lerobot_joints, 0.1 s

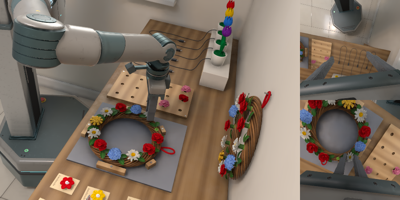R joints -42 108 32 113 -83 74 -147, 483 -494 57, 0 0 -100, 0 100 0, 27. L joints 121 16 -86 107 -57 93 -87, 441 -10 313, 0 0 -100, 0 100 0, 128. Torso joints 586. Camera 346 -1194 728, 14 75 -65, 99 -8 12
{"right_j1.pos": -42.4, "right_j2.pos": 107.5, "right_j3.pos": 32.2, "right_j4.pos": 113.5, "right_j5.pos": -82.9, "right_j6.pos": 74.3, "right_j7.pos": -146.8, "right_grip.pos": 21, "left_j1.pos": 121.5, "left_j2.pos": 16.1, "left_j3.pos": -85.6, "left_j4.pos": 107.0, "left_j5.pos": -57.2, "left_j6.pos": 93.2, "left_j7.pos": -87.1, "left_grip.pos": 100, "t1.pos": 585.5}

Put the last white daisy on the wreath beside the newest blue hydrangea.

{"right_j1.pos": -42.7, "right_j2.pos": 107.9, "right_j3.pos": 32.1, "right_j4.pos": 113.4, "right_j5.pos": -82.8, "right_j6.pos": 74.2, "right_j7.pos": -146.7, "right_grip.pos": 39, "left_j1.pos": 121.5, "left_j2.pos": 16.1, "left_j3.pos": -85.6, "left_j4.pos": 106.9, "left_j5.pos": -57.2, "left_j6.pos": 93.2, "left_j7.pos": -87.1, "left_grip.pos": 100, "t1.pos": 585.3}
